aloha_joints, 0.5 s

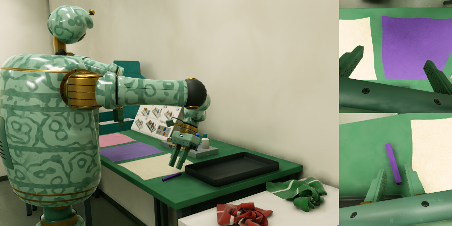R joints 92 23 -109 82 -101 107 -165, 411 -132 896, -51 -6 -86, -12 99 0, 33. L joints 119 59 -113 135 123 -95 89, 351 233 1015, 1 0 -100, 22 97 0, 110. Torso joints 337. Base. Camera -298 -1332 1336, 49 85 -17, 86 -51 -5
[2.076, 1.033, -1.975, 2.357, 2.142, -1.650, 1.550, 1.00, 1.608, 0.402, -1.907, 1.440, -1.768, 1.862, -2.884, 0.30, 0.337, 0.000, 0.000, 0.000]

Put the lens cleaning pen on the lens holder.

[2.076, 1.032, -1.975, 2.357, 2.142, -1.650, 1.551, 1.00, 1.597, 0.395, -1.926, 1.456, -1.783, 1.851, -2.903, 0.28, 0.337, 0.000, 0.000, 0.000]
